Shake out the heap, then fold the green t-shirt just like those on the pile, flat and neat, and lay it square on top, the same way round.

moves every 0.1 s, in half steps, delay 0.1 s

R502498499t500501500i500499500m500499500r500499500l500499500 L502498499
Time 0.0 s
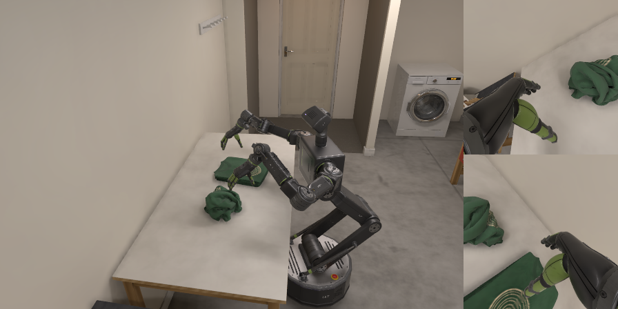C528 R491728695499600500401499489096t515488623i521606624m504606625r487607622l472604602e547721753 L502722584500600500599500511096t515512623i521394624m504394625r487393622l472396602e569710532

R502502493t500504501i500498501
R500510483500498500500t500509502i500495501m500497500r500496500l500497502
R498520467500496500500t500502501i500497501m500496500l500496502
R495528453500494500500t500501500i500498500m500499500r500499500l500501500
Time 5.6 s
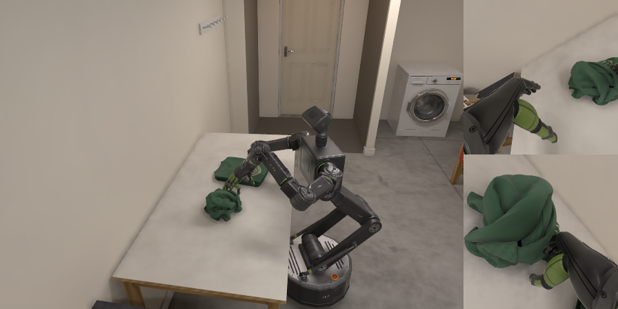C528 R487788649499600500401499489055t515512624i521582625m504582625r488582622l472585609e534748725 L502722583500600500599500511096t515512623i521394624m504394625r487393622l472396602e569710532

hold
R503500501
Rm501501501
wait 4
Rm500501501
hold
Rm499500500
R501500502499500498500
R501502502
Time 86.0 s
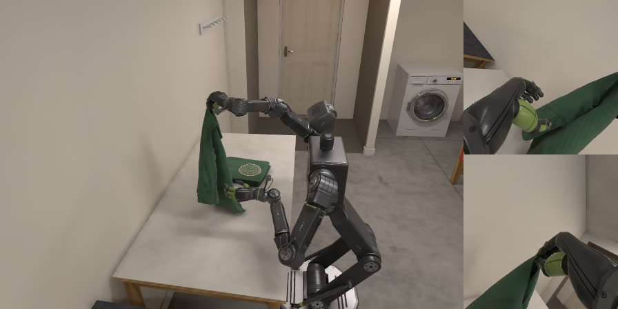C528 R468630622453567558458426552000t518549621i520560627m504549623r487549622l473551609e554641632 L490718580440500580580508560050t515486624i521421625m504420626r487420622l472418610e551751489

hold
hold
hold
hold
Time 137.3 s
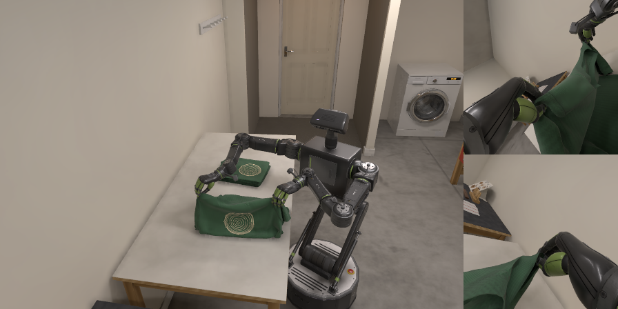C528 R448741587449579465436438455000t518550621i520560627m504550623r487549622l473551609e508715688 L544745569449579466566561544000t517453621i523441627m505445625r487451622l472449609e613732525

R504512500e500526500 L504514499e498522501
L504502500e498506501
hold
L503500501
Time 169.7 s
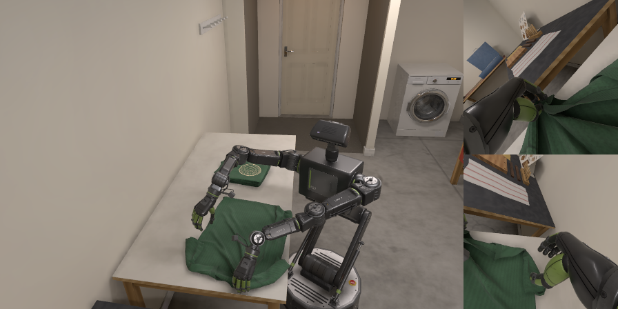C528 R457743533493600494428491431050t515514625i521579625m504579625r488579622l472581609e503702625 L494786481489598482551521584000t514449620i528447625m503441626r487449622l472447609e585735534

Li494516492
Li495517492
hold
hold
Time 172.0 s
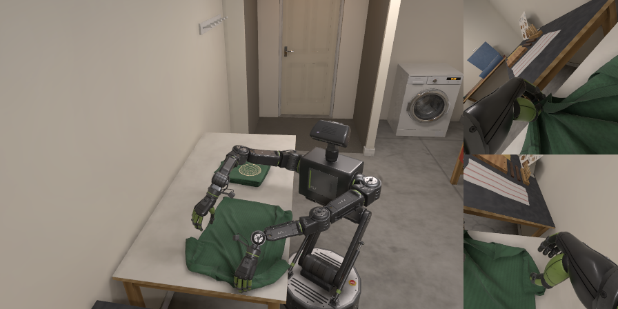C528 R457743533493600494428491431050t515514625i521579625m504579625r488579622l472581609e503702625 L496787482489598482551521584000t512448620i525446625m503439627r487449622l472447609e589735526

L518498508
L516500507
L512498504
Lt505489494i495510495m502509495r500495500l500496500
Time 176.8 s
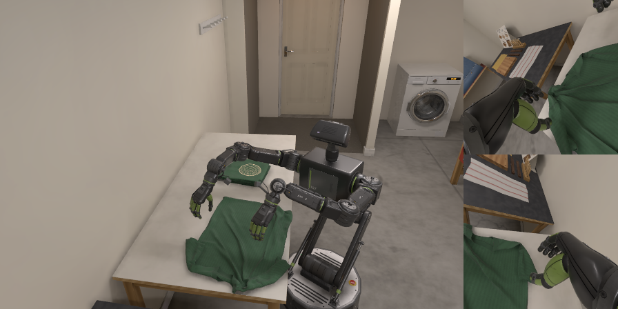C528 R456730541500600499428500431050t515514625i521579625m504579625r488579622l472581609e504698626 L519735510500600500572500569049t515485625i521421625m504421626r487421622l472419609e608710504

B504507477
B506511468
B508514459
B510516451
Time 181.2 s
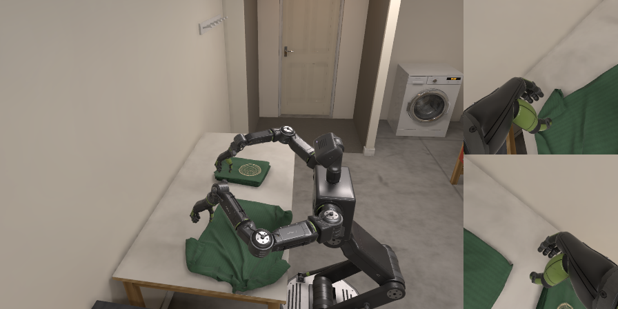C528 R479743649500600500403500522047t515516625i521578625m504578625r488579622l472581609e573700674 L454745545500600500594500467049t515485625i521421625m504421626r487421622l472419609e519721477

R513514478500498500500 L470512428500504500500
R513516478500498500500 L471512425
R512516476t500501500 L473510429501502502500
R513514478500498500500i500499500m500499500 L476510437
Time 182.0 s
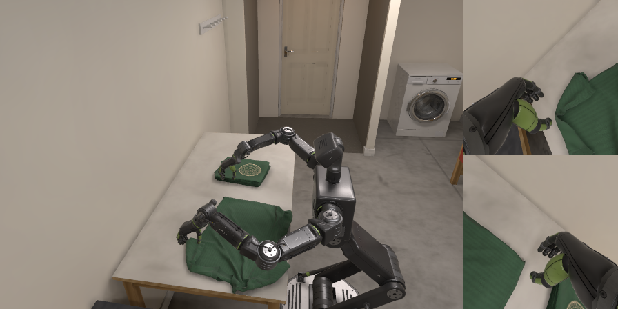C528 R483750640500600500402500520046t515517625i521578625m504577625r488579622l472581609e574702674 L442750517500600500593500464049t515485625i521421625m504421626r487421622l472419609e524724466

L500498496
R502498499
hold
L503498501
hold
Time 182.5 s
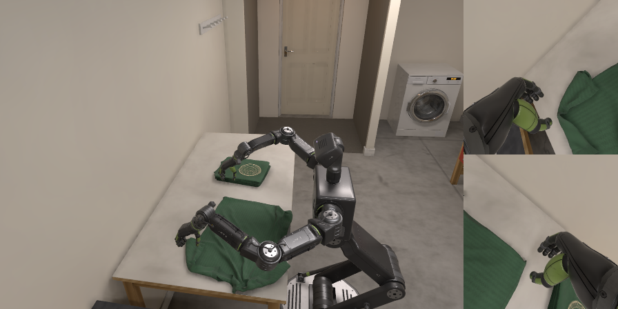C528 R484750640500600500402500520046t515517625i521578625m504577625r488579622l472581609e573702674 L441750515500600500593500464049t515485625i521421625m504421626r487421622l472419609e524725465

R503498501 L503498501
R503498503 L503498503
hold
hold
hold
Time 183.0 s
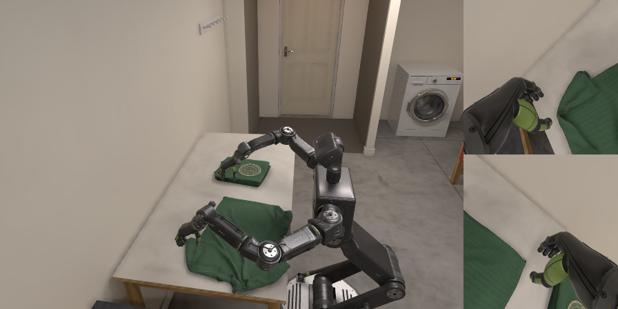C528 R484750640500600500402500520046t515517625i521578625m504577625r488579622l472581609e574702675 L441750516500600500593500464049t515485625i521421625m504421626r487421622l472419609e524725466

R499506498501498502500 L501506497500502500500
R497516497 L499516498
R494528496500496500500 L499528496500502500500
R492536497500496500500 L496536495500504500500e503512497
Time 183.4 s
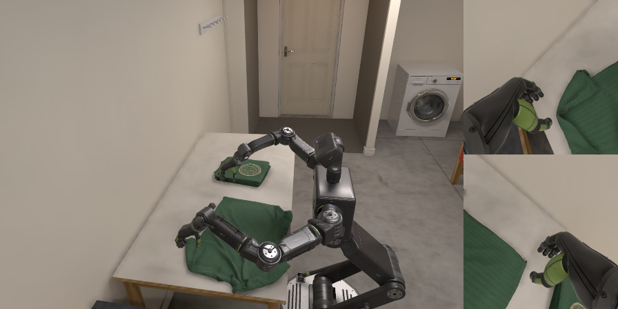C528 R483753639500600500402499519046t515517625i521578625m504577625r488579622l472581609e573703675 L441753516500600500593500463049t515485625i521421625m504421626r487421622l472418609e524726465

R490546495500494500500 L496544495501506502500e502512495
R490552495500494500500 L496550495501506502500e501520497
R492554497500494500500 L498554494500506500500
R492552497498494501500 L499552496500506500500i500501500r500501500l501501500
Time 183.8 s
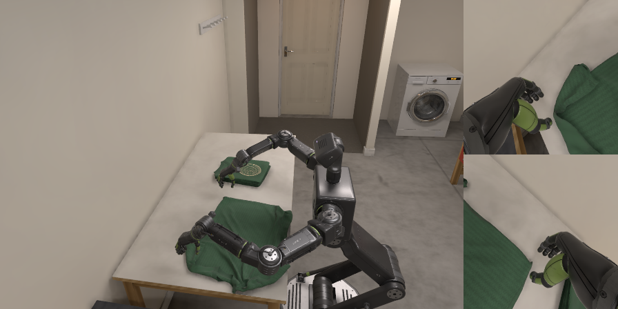C528 R480764639500600500401500514046t515517625i521578625m504577625r488579622l472581609e571707674 L439764514500600500591500459049t515485625i521421625m504421626r487421622l472418609e525729464

R495554498498494501500 L499550498500506500500
R498556501501494502500e490520497 L499552498
R500554500 L502552499501502502500
R502552499 L504550500
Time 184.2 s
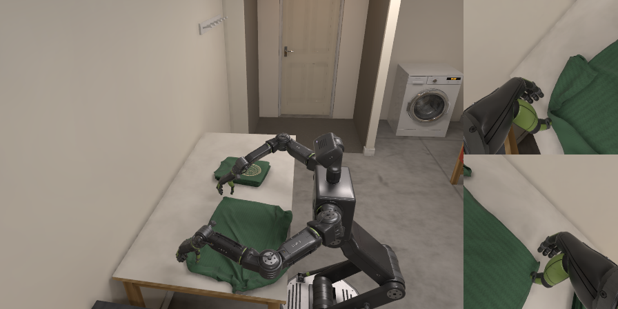C528 R479776638500600500400500510046t515517625i521578625m504577625r488579622l472581609e569712674 L439776514500600500590500456049t515485625i521422625m504421626r487421622l473419609e526734464

R502548499 L502546499
R502540499 L502538499
R503532501 L503528501
R503522501 L503518501
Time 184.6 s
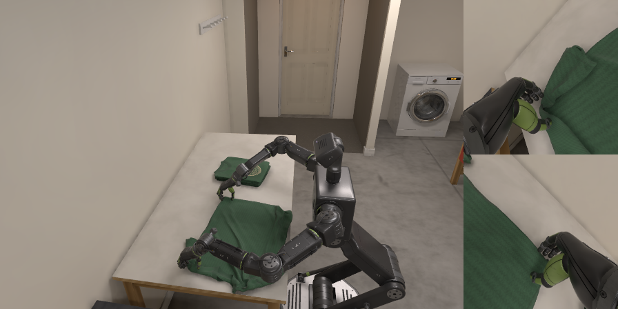C528 R479786638500600500400500510046t515517625i521578625m504577625r488579622l472581609e567717673 L439786514499600500590501456049t515485625i521422625m504421626r487421622l473419609e526739464

L503508501
R502500499 Lt500499500
hold
hold
hold
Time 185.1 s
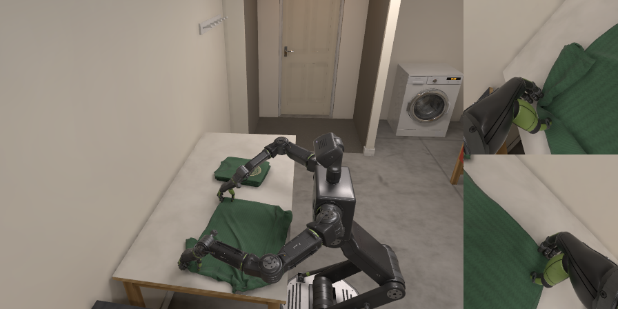C528 R479788638500600500400499510046t515517625i521578625m504577625r488579622l472581609e567718673 L439788514499600500590501456048t515485625i521422625m504421626r487421622l473419609e527740464

R503500501 L502498499
R503502501 L502500499
R503504501 L503502501
Rt500504500i500495500m500496500r500495500l500496500 L503504501t500495500i500505500m500505500r500505500l500505500
R502502499t501513498i500494500m500497500r500494500l500494500 Lt501486498i500507499m500504499r500506500l500506500
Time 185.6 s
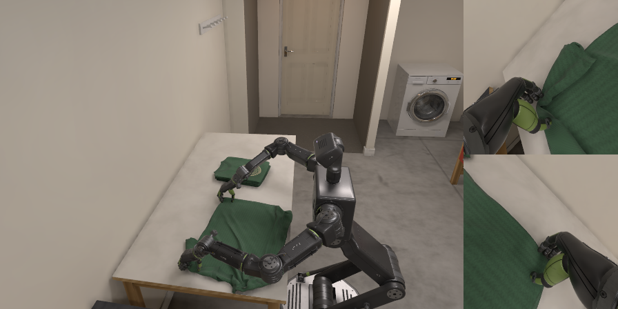C528 R479789638500600500400500510045t515517625i521577625m504577625r488578622l472580609e567719673 L439788514499600500590501456048t515485625i521422625m504421626r487422622l473420609e527741464

R502502499t502527493i500487497m500493498r500494500l500494500 L502502499t502472493i500514497m500508498
R502502499t503534489i500482496m500490498r500494500l500494500 Lt503465488i499518495m500510497r500505500l500505500
R500502500t502520493i500488497r500494500l500494500 Lt502480494i499512498m500508499r500505500l500505500
R502502499t500501501i500496500m500495500r500493500l500493500 L501500502t500498500i500503500r500507500l500507500
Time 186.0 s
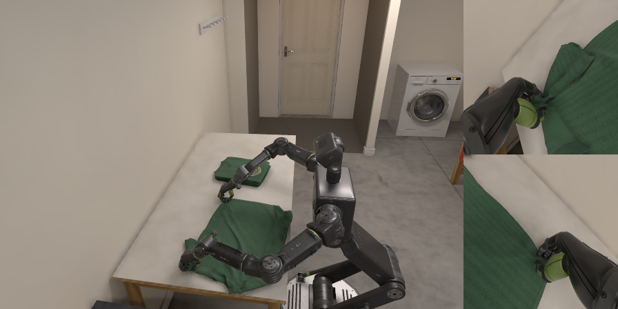C528 R479790638500600500400500510003t517546617i521561622m504568623r488570622l472572609e567719673 L439789514500600500590500456006t517456618i520437622m504432623r487429622l473427609e527741464

R503502501t499492504i500500501m500498501r500494500l500493500 Lt499506504i500501501r500506500l500506500
R503504501t499490504i500501501r500495500 L502500499t499508504m500501501r500506500l500506500
Rt499492503i500502501r500496500l500496500 L502502499t499508503i500500501
Rt499494503m500500501r500497500 Lt499506502r500503500l500503500
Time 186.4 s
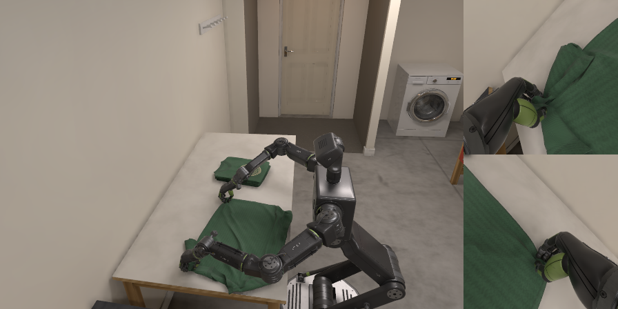C528 R479790638499600500400499510008t516539621i521560623m504564624r488563622l472565609e567719673 L439789514499600500590501456010t516461621i520437624m504434624r487436622l473435609e527741464

Rt499494502i500503502 Lt499506502i500499501r500502500
Ri500503502 Lt500506502
Rr500499500l500499500 L502504499t500505502l500501500
Rt499494502i500504501m500501501r500501500l500501500 Lt500506502i500498501m500499501r500499500l500499500
R503504501t499493502i500506501m500503501r500505500l500505500 Lt500508502i501496501m500498501r500495500l500495501
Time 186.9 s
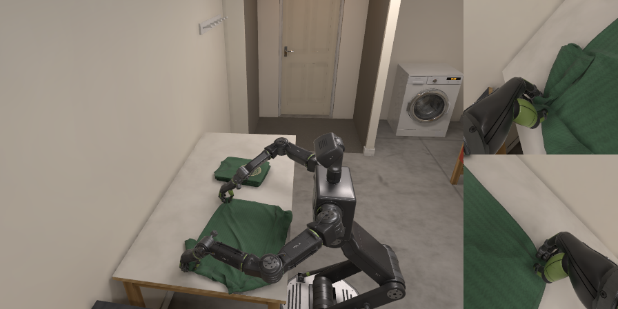C528 R479790638499600500400499510013t516535623i521561624m504564625r488561622l472563609e566719673 L439789514499600500590501456015t515465623i520437625m504435625r487439622l473437609e527741465

Rt499491502i500507501m500504501r500508500l500508500 L504504499t500509501i501495500m500497500r500492500l500492500
Rt500491501 L504504499t500509501
Rt500491501i500505501m500503500 Lt500509501i500497500
R504504500t500491501 Lt500509501i500498500
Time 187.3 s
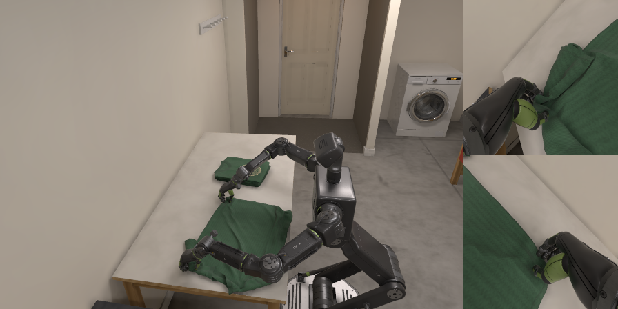C528 R479790638499600500400499510022t515530623i521566625m504567625r488568622l472570609e566719673 L439789514499600500590501456023t515470623i521432625m504432625r487431622l473429609e527741465

L502502499t500509502
Rt500500501i500498500m500496500r500495500l500496500 Lt500501501i500503500m500504500r500505500l500505500
Rt501511498i500494499m500496499r500494500l500494500 Lt500498501
Rt502525492i500487496m500493498 L504504499t500496500i500504500
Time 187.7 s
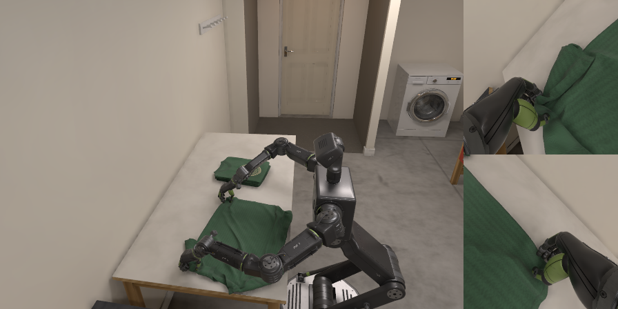C528 R479790638499600500400499510024t515528624i521566625m504567625r488566622l472569609e566719673 L439789514499600500590501456026t515474624i521432625m504433625r487433622l472431609e526741465

R503504501t504534486i500482494m500491497r500496500l501496500 Lt500494499r500504500l500503500
Rt503522490i500487495r500497500l500497500 L502504499t502481494i499509498m500504499r500504500l500504500
Rt501511496i499492498m500496499r500496500l500497500 Lt503470488i499515495m500507497
Rt500506498i499493499l500497500 Lt503476491m500507498r500502500
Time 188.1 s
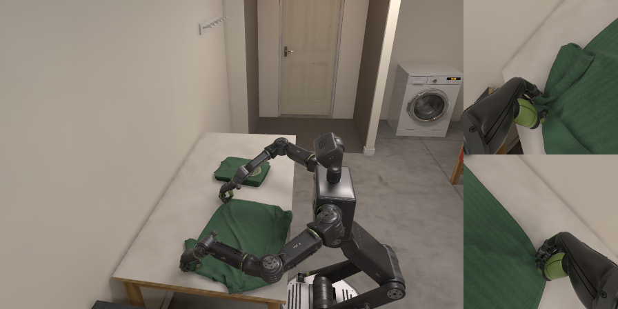C528 R479790638499600500400499510000t517545620i521558623m504561624r488561622l472563609e566719673 L439789514500600500590500456009t516462622i521439624m504437624r487438622l472436609e527741465

R502502499t500502500i499496499m500498500r500497500l500497500 Lt501489496i500508497r500502500l500502500
Rt500499501i500497499r500497500l500497500 Lt501495499i500506499m500502500
Rt500497502i500498500m500499501l500497500 Lt500499500i500505499m500502500r500503500l500503500
Rt499495502i500500501m500500501 L502502499t500502501i500503499m500501500
Rt499495502 Lt499503502i500502500r500502500l500502500
Rt500498501i500499500r500498500l500499500 Lt500500501i500503500m500501500
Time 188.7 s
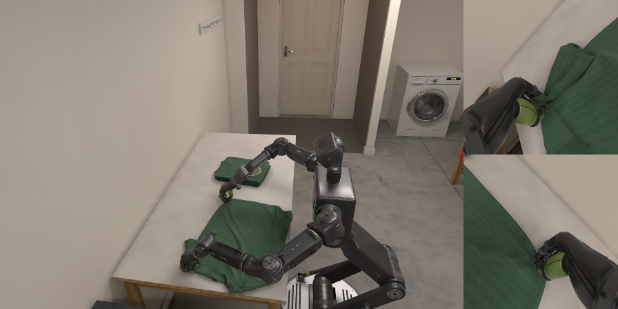C528 R479790638499600500400499510002t516541622i521557624m504559624r488557622l472558609e566719673 L439789514499600500590501456004t516459621i521440624m504440624r487442622l472440609e527741464

Rt500504499i500497499m500498499 Lt501490496i500508498m500504499
Rt501511496i500493498m501496499 Lt502478490i499514495m500507498r500501500l500501500
Rt502521491i500488496m501494498l500499500 Lt503474487i499517493m501509497r500502500l500502500
Rt503527486i499484493m501493497 L503502501
Rt503527486i499484493m500493497r500499500l500498500 Lt503474487i499518493m501508497r500502500
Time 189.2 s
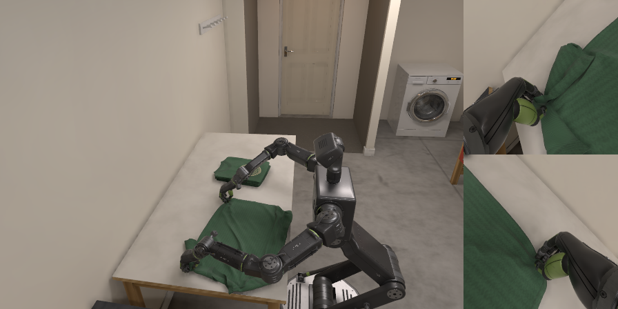C528 R479790638499600500400499510000t516542622i521556624m505557624r488555622l472557609e566719673 L439789514499600500590501456001t516458622i521441625m504442624r487444622l472442609e527741464

R503504501i499483493m500493497r500498500 Lt503474486m500509496l500501500
Rt504527485m500493497 Li499519492r500502500l500502500
Ri498482492m500493497r500498500l500499500 Lt503474486i499520492m500510496
Rt504526486
Rl500499500 Lt503473486
Rm501493497 Lr500501500
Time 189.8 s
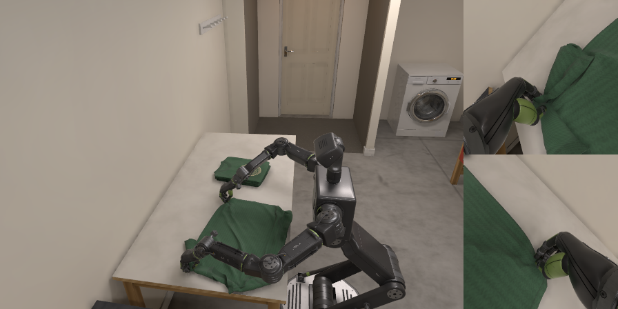C528 R479790638499600500401499510000t516545621i523556625m504556624r488552622l472554609e566719673 L439789514499600500590501456000t515457622i519440625m504443625r487447622l472445609e527741465

Rm501492497 Li501521492l500501500
R502498499500500500500 Lm501510496
R502500499t502517492i497487495m500495498r500502500l500502500
R502500499t500500499i498498499m500502500r500506500l500506500 Lt504472485
R504492499499500498500t500488503i498505501m500506501r500507499l500508500 Lr500501500
R504486500t500485503i499507500m500507501r500508499
R503482501t501479503i499514500m500512501r500512500l500508500
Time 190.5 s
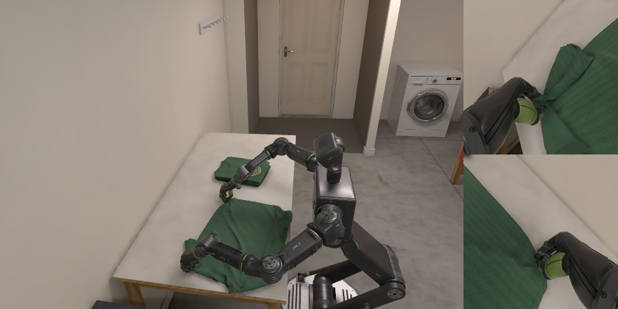C528 R479790638500600500400500510000t515543622i521557625m504558624r488557622l472559609e567719673 L439789514499600501590501456000t515458622i518441625m504444625r487448622l472446609e527741465

R504480499t500491501i500506500m500505500r500506500 Ll501501500
R506482498t500488500i500511500m500511500r500511500l500513500
R507486497t500496500i500504500m500505500r500506500l500508500
R509486496t500488500i500512500m500512500r500512500l500514500
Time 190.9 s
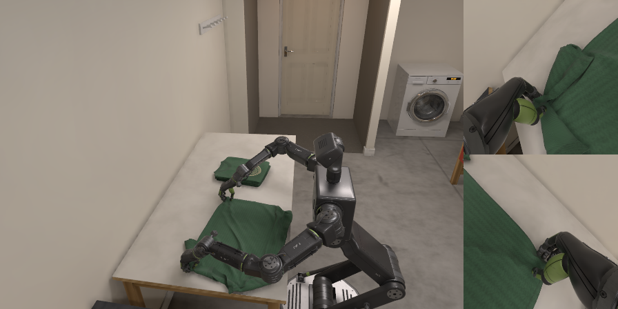C528 R480786638500600500400500510028t515525625i521568625m504568625r488567621l472569610e568717674 L439789514499600500590501456000t515458622i518441625m504444625r487448622l473447609e527741464

R512488498t500496500i500504500m500504500r500505500l500505500
R516490496t500487500i500512500m500513500r500513500l501510500
R518490495t500496500i500503500m500504500r500504500l501503499
R519490495t500486500i500513500m500513500r500514500l501509499
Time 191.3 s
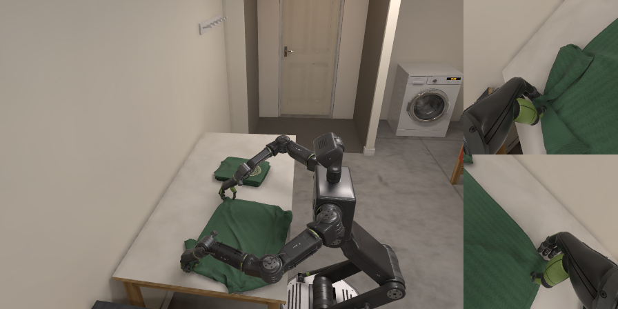C528 R482784637500600500400500510048t515515625i521578625m504578625r488579622l472581610e569716675 L439789514499600500590501456000t515458622i518441625m504444625r487448622l473447609e527741464

R519492495l500507499
Rm500508500r500508500l500506499
R506498498l500504499
Li501521491
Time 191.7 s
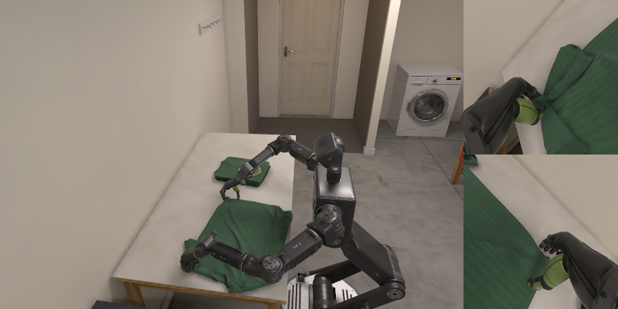C528 R486783636500600500400500510073t515502625i521591625m504591625r488592622l473591609e571716676 L439789514499600500590501456000t515458622i518441625m504444625r487448622l473447609e527741464

hold
hold
hold
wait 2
R496498501t500501500i500499500r500499500
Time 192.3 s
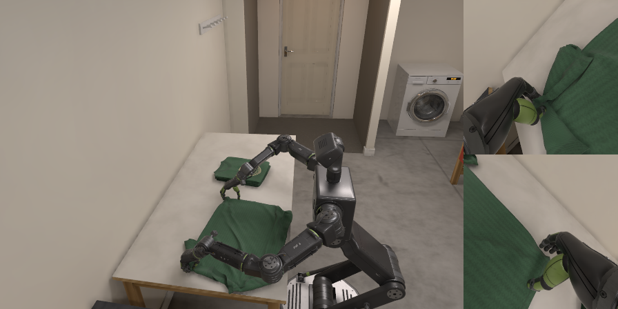C528 R486783636500600500400500510075t515501625i521591625m504592625r488592622l473593608e571716676 L439789514499600500590501456000t515457622i516441625m504444625r487448622l473447609e527741465

R491498504500502500500t500507501i500496501m500498500r500498500l500498501
R487498505t500504500i500497500m500499500
R482498505501502497500t500513500i500493500m500496500r500496500l500496501
R481498505501502497500t500501499i500498500m500496500
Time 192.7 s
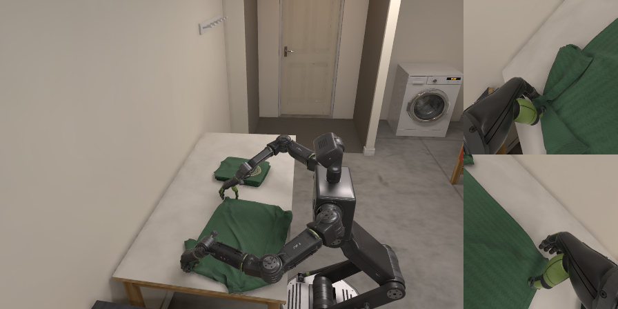C528 R483783637500600500401500511068t515506625i521588626m504590625r488590622l473591608e570716676 L439789514499600500590501456000t515457622i516441625m504444625r487448622l473447609e527741465

R481500505501504497500t500502500i500498500m500497500r500495500l500496500
R483502506499504498500t501513499i500491500m500493500l500498500
R486502503499502498500t500503500i500499500m500499500r500496500l500497500
R491504504501502497500t501513498i500494499m500496499r500498500
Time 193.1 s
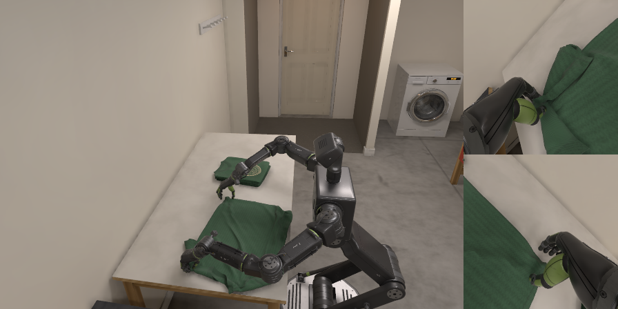C528 R479784639502600500401502513051t516516625i521581626m504584625r488585622l473587609e567716673 L439789514499600500590501456000t515457622i516441625m504444625r487448622l473447609e527741464

R494508502t499494500i500502500m500499500
R498512501
R500514500
R500512500
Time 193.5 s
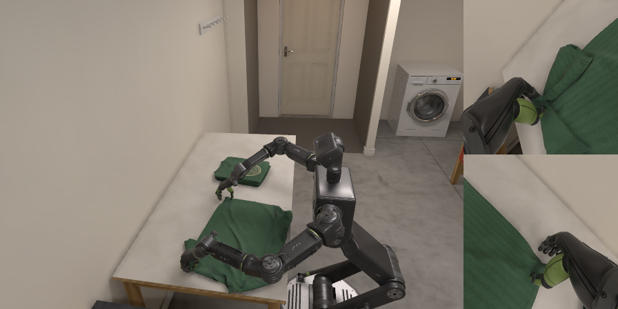C528 R478786639504600500401504514054t515513624i521582626m504583625r488584622l473585609e565717672 L439789514499600500590501456000t515457622i516441625m504444625r487448622l473447609e527741464

R500508500
hold
R502500499
hold
